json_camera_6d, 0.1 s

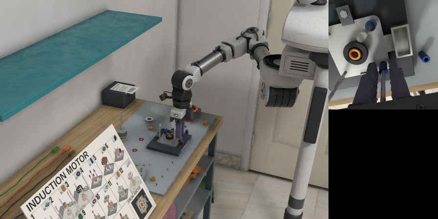R 61 93 1711, -3 89 45, 39 -41 83, 18. Base. Camera 1733, 2 -89 -46
{"arm": {"position": [0.061, 0.093, 1.711], "rotation": [-0.920, -0.198, 0.337, 0.390, -0.408, 0.826], "gripper": 0.018}, "base": [0.000, 0.000, 0.000]}

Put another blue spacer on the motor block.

{"arm": {"position": [0.061, 0.082, 1.706], "rotation": [-0.920, -0.198, 0.338, 0.391, -0.408, 0.825], "gripper": 0.026}, "base": [0.000, 0.000, 0.000]}
